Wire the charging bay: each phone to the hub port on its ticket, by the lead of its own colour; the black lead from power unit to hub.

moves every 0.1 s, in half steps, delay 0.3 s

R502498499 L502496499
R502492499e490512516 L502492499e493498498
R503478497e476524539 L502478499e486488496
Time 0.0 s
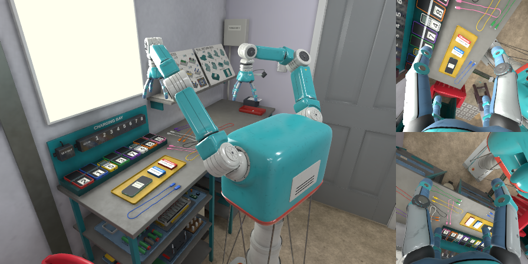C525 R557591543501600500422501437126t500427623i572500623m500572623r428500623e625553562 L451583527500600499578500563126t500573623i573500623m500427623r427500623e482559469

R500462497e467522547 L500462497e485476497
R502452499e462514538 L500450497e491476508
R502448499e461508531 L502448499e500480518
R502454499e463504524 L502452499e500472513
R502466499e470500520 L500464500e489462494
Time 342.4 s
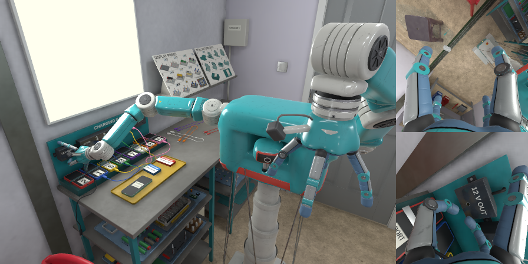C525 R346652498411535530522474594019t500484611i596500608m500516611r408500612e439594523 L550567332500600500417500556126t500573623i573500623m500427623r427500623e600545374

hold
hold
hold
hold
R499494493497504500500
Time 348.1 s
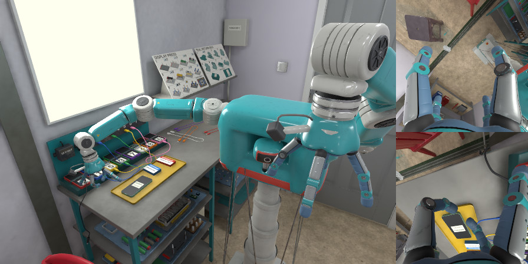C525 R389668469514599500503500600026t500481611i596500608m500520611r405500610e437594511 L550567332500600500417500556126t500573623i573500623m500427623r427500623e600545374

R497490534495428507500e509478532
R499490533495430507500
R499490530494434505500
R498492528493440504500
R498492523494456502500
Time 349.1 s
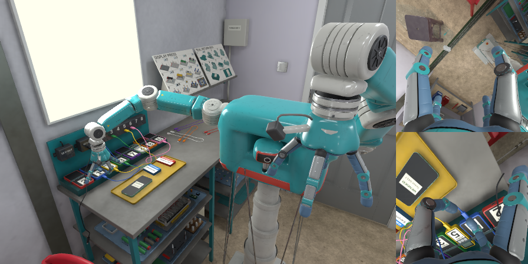C525 R388664484500600500409500542026t500481611i596500608m500520611r405500610e441587527 L550567332500600500417500556126t500573623i573500623m500427623r427500623e599545374

B504500500
B516500500
B532500500
B543500500
B548500500
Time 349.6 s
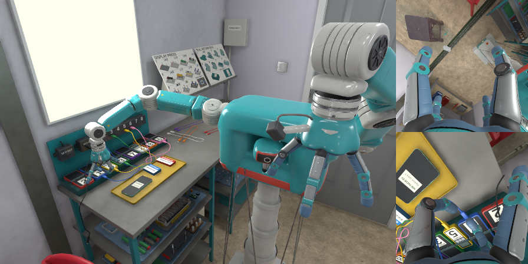C525 R388664484500600500408500539026t500481611i596500608m500520611r405500610e441587527 L550567332500600500417500556126t500573623i573500623m500427623r427500623e599545374

B547500500
B539500499
B525500499
hold
hold
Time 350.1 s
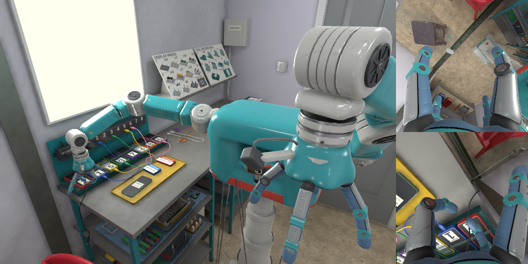C525 R375664465500600501408500539026t500481611i596500608m500520611r405500610e428587508 L536568312500600501417500556126t500573623i573500623m500427623r427500623e587546355

hold
R500498500
hold
hold
hold
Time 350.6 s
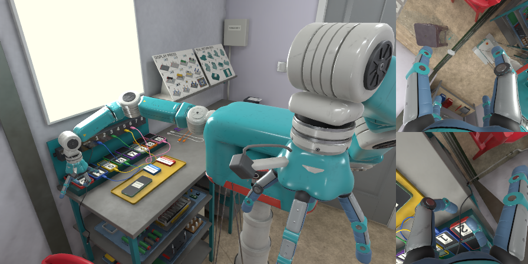C525 R372664461500600500408500540026t500481611i596500608m500520611r405500610e425587503 L534567309500600500417500556126t500573623i573500623m500427623r427500623e583545350

hold
hold
hold
R498504507
R493512514
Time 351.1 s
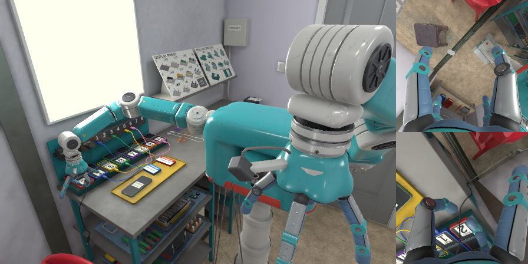C525 R372664460500600500408500539026t500481611i596500608m500520611r405500610e425587503 L533567308500600500417500556126t500573623i573500623m500427623r427500623e583545350

R489520518
R487524519
R489522518
R492514515
R497506508
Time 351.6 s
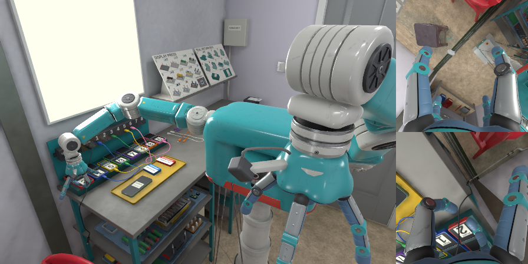C525 R370667463500600500408500539026t500481611i596500608m500520611r405500610e425588503 L533567308500600500417500556126t500573623i573500623m500427623r427500623e583545350

hold
hold
hold
hold
R500510500t500501500m500499500r498500499
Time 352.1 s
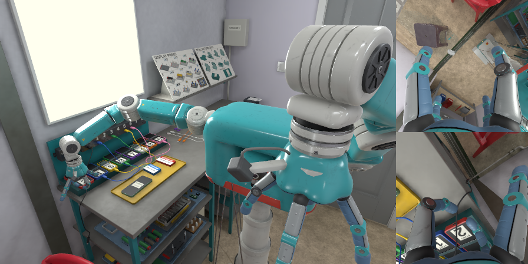C525 R368671465500600500408500539026t500481611i596500608m500520611r405500610e424591502 L533567308500600500417500556126t500573623i573500623m500427623r427500623e583545350

R499526498t500507496i498500502m500489494r500500499
R498540494498498501500t500503500i499500500m500497500r499500499
R496546495t500506497i499500501m500491495r501500500
R499546496500498500500t500513492i497500502m500482487r503500503
R499540496500498500500t500501500i501500499m500497499r499500500
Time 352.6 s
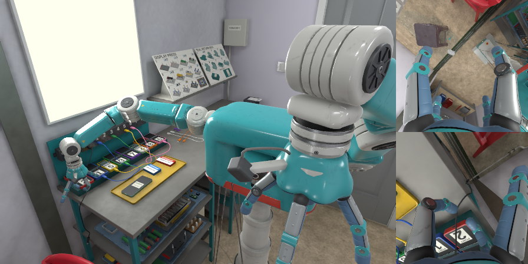C525 R368674465500600501408500539021t500483610i596500609m500518610r405500610e424592501 L533567308500600500417500556126t500573623i573500623m500427623r427500623e583545350

R499532498t500495505i503500497m500507506
R500522500t500492506i502500498r498500498
R501516502i502500498
R501512502r498500498
Ri502500498r497500497
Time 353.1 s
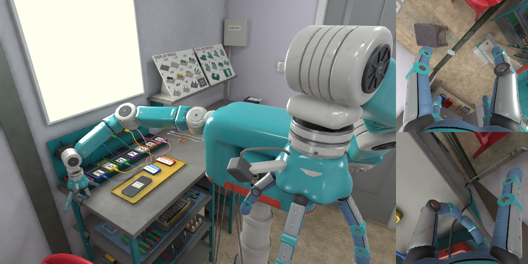C525 R367686464500600500407500538006t500489608i593500612m500508606r405500610e423600497 L533567308500600500417500556126t500573623i573500623m500427623r427500623e583545350

Ri502500498
hold
hold
Ri504500497
hold
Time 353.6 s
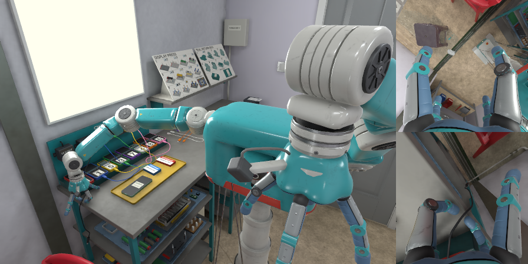C525 R367689464500600500407500538017t500485611i591500613m500515611r406500610e422601496 L533567308500600500417500556126t500573623i573500623m500427623r427500623e583545350

R500500500
Ri503500497
Ri503500497
Ri503500497m500501501
Rt500500501
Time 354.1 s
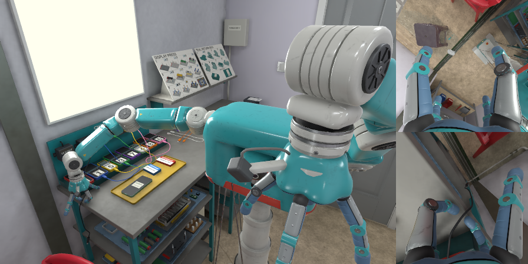C525 R367689464500600500407500538017t500485611i593500611m500515611r406500610e422601496 L533567308500600500417500556126t500573623i573500623m500427623r427500623e583545350

Rt500504501m500497501r498500498
Rt500505500m500496500
Rt500505500m500495500
Rt500505500m500495500
Rt500504500m500495500
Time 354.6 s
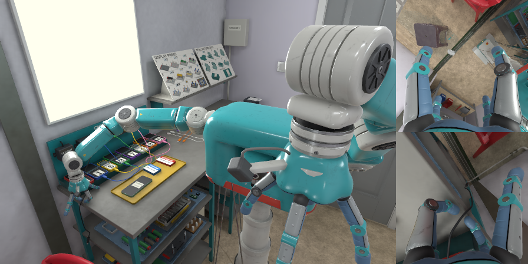C525 R367689464500600500407500538015t500486611i593500611m500515611r406500610e422602496 L533567308500600500417500556126t500573623i573500623m500427623r427500623e583545350

R502500499t500504500m500495500
Rt500505500m500495500
Rm500495500
Rm500497501
Rt500504497i502500498m500494496r498500498
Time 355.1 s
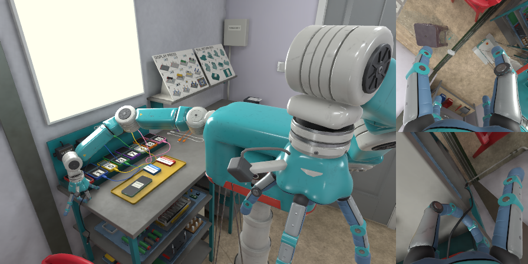C525 R367689463500600500407500538001t500493611i593500611m500507611r406500611e422602496 L533567308500600500417500556126t500573623i573500623m500427623r427500623e583545350

Rt500507495i499500500m500489492r501500501
Rt500510492i497500503m500485488r504500503
R501500502i496500503r505500504
Rt500509493i496500503m500486489r506500505
Ri496500503
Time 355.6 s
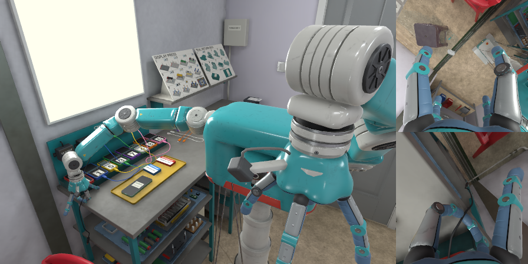C525 R367689463499600500407500538000t500495611i592500612m500507612r407500611e422602496 L533567308500600500417500556126t500573623i573500623m500427623r427500623e583545350

Ri495500503r506500505
Ri497500502r506500504
hold
Ri497500502r506500504
Ri497500501
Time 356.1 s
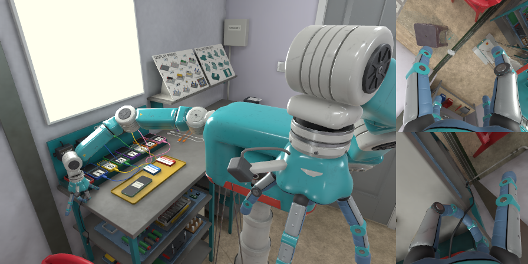C525 R367689464500600501407500538000t500495611i586500617m500507611r409500614e422602496 L533567308500600500417500556126t500573623i573500623m500427623r427500623e583545350

Ri498500501
Ri499500501
Ri497500502
Ri498500501
R500496500500500500500i501500499
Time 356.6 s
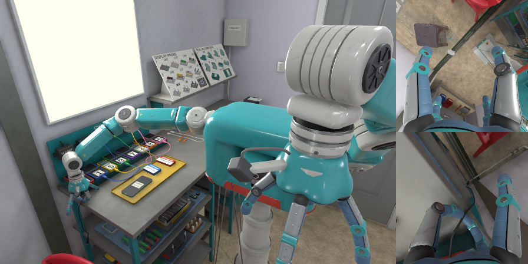C525 R367689464500600501407500538000t500495611i581500619m500507611r410500614e422602496 L533567308500600500417500556126t500573623i573500623m500427623r427500623e583545350

R500482500497500500500i501500499
R502466499i499500500r506500504
R503440500r506500504
R503420500i497500501r505500503
R503410500i497500501r504500502
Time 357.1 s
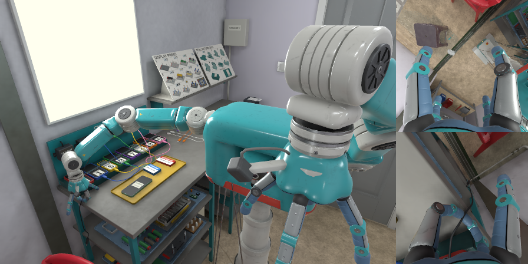C525 R367688463500600501407500538000t500495611i581500620m500507611r413500616e422601496 L533567308500600500417500556126t500573623i573500623m500427623r427500623e583546350

R503408503500498500500i497500502
R503406503500496500500r502500501
R503404503500494500500i498500501r503500501
R504404505500490500500i499500500
R505406506499488498500i500500499r503500501
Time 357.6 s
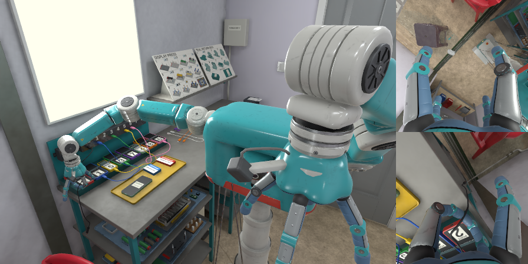C525 R368667463500600500407500537000t500495611i577500621m500507611r420500620e424590502 L533567308500600500417500556126t500573623i573500623m500427623r427500623e583545350

R505406503499486498500r502500501
R504406505500486500500
R504408505500488500500
R504418505500490500500i500500501
R504436505500492500500
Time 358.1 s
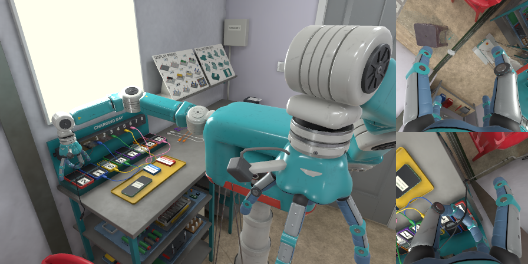C525 R368642464500600499404500528000t500495611i575500622m500507611r424500621e427581506 L533567308500600500417500556126t500573623i573500623m500427623r427500623e583545350

R503454503500494500500
R501476502
hold
R501498502i501500499
hold
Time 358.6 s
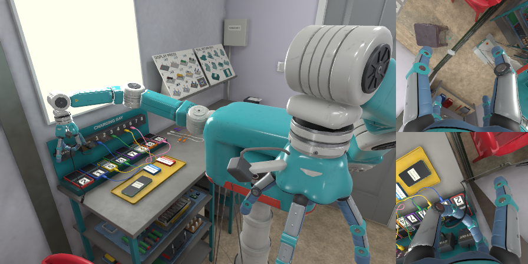C525 R369623465500600499402500520000t500495611i576500622m500507611r424500622e428577507 L533567308500600500417500556126t500573623i573500623m500427623r427500623e583545350

Ri500500499
Ri499500500
hold
hold
hold
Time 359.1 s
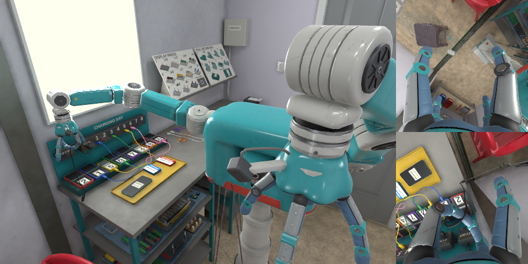C525 R369622465500600499402500520000t500495611i576500621m500507611r424500622e428577506 L533567308500600500417500556126t500573623i573500623m500427623r427500623e583545350

hold
hold
R503496503
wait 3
R507496502
R518496503500502500500
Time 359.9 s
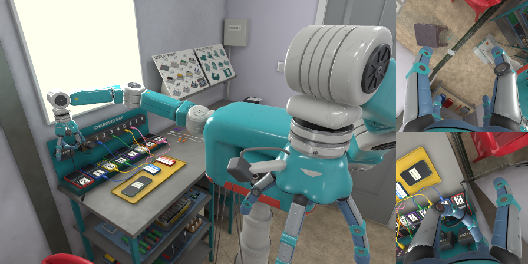C525 R369622465500600499402500520000t500495611i575500622m500507611r424500622e428577507 L533567308500600500417500556126t500573623i573500623m500427623r427500623e583545350

R530494504500504500500
R535492504500506500500
R538492504500506500500
R538494504500506500500
R530494504
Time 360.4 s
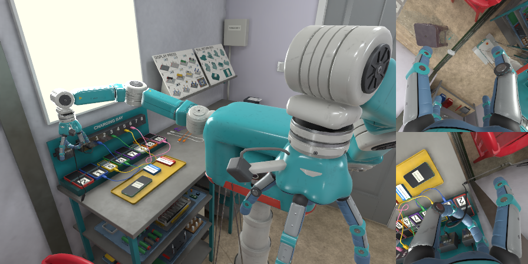C525 R374621465500600499402500522000t500495611i575500622m500507611r424500622e430576510 L533567308500600500417500556126t500573623i573500623m500427623r427500623e583545350

R521494503502502499500
R513496502502502499500
R504498502
hold
hold
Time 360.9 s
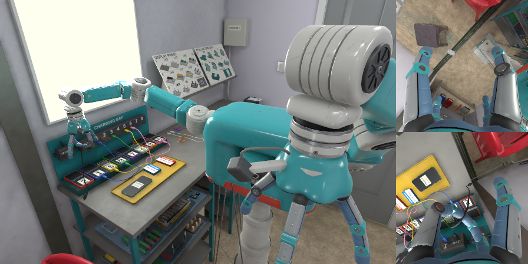C525 R382620466500600500403500525000t500495611i575500622m500507611r424500622e433574516 L533567308500600500417500556126t500573623i573500623m500427623r427500623e583545350

hold
hold
hold
hold
hold
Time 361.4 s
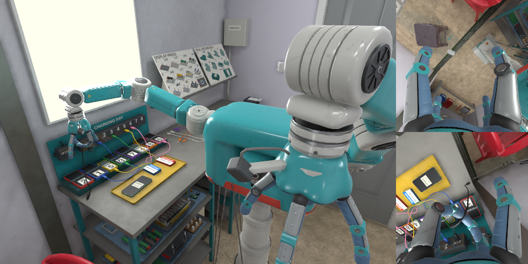C525 R382621466500600500403500526000t500495611i575500622m500507611r424500622e433574516 L533567308500600500417500556126t500573623i573500623m500427623r427500623e583545350

hold
hold
hold
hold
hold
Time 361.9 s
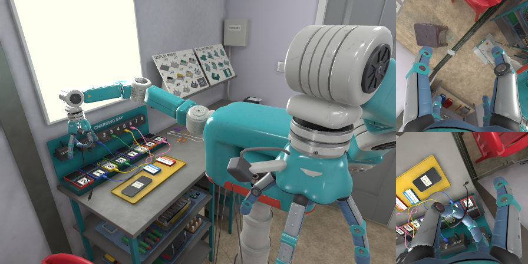C525 R382621466500600500403500526000t500495611i575500622m500507611r424500622e433574516 L533567308500600500417500556126t500573623i573500623m500427623r427500623e583545350

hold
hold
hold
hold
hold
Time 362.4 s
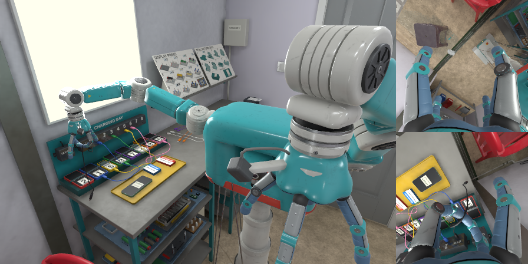C525 R382621466500600500403500526000t500495611i575500622m500507611r424500622e433574516 L533567308500600500417500556126t500573623i573500623m500427623r427500623e583545350

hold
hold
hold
R505500503500502500500
R511502506
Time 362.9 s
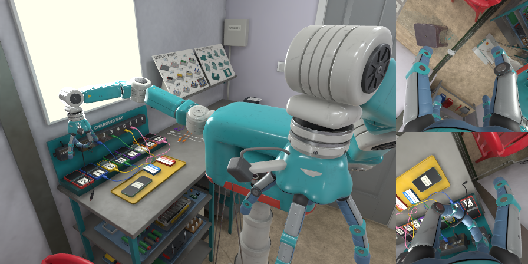C525 R382621466500600500403500526000t500495611i575500622m500507611r424500622e433574516 L533567308500600500417500556126t500573623i573500623m500427623r427500623e583545350

R516506510498504501500
R522512513498506501500
R523516517500506500500
R522522523500504500500
R520530530500504500500
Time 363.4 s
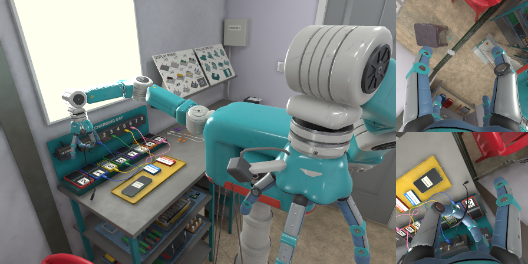C525 R384622467500600499404500528000t500495611i575500622m500507611r424500622e435573518 L533567308500600500417500556126t500573623i573500623m500427623r427500623e583545350

R518538537
R518542545
R517544551e528492529
R520544554e529496531
R521544556
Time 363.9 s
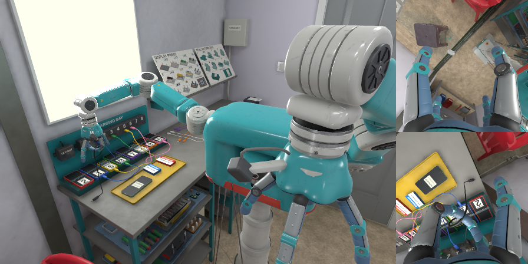C525 R390631475500600500405500531000t500495611i575500622m500507611r424500622e440571525 L533567308500600500417500556126t500573623i573500623m500427623r427500623e583546350

R521546558
R521548558
R520546554
R519546552
R519546550
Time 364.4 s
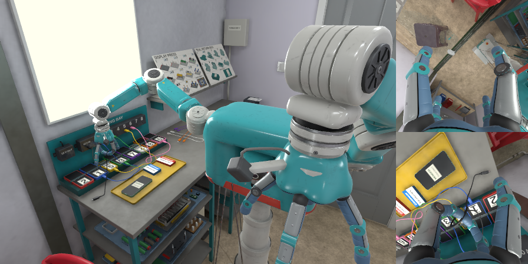C525 R395644490500600500405500531000t500495611i575500622m500507611r424500622e448568532 L533567308500600500417500556126t500573623i573500623m500427623r427500623e583546350

R519544544
R515540539
R513536534
R511528528
R507518518
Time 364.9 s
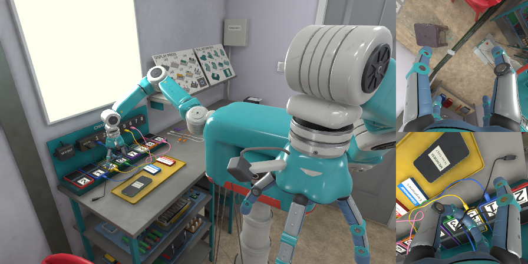C525 R400658503500600500405500531000t500495611i575500622m500507611r424500622e453567536 L533567308500600500417500556126t500573623i573500623m500427623r427500623e583546350

R505508509
hold
hold
hold
hold
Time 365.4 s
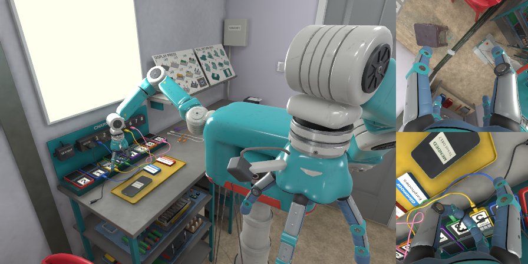C525 R402664509500600500405500531000t500495611i575500622m500507611r424500622e453566536 L533567308500600500417500556126t500573623i573500623m500427623r427500623e583546350

R504500505
R508502509
R516506515e511502509
R521510519
R523510520
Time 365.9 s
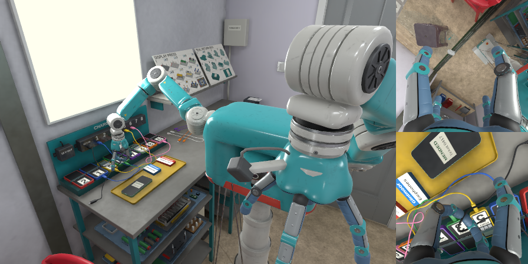C525 R403664509500600500405500531000t500495611i575500622m500507611r424500622e453566536 L533567308500600500417500556126t500573623i573500623m500427623r427500623e583546350

R521510521
R517508517
R512504511
R505500506
R503498503
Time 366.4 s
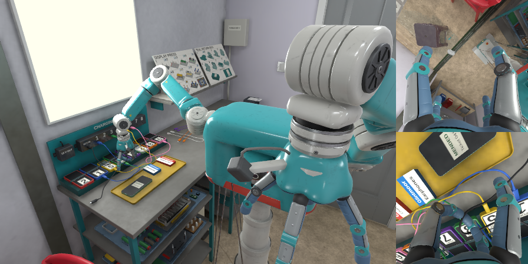C525 R408667514500600500405500531000t500495611i575500622m500507611r424500622e456566538 L533567308500600500417500556126t500573623i573500623m500427623r427500623e583546350

hold
hold
R500498500
hold
hold
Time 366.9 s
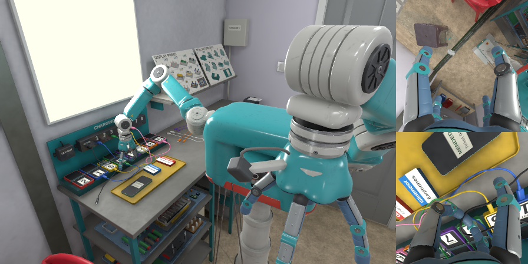C525 R409667515500600500405500531000t500495611i575500622m500507611r424500622e457565538 L533567308500600500417500556126t500573623i573500623m500427623r427500623e583546350

Rm500486490
Rt500502496i505500498m500493493r495500497
Rt500490499i514500492m500507498r487500493
Rt500481501i516500491m500517500r485500491
Rt500480502i514500491m500520502
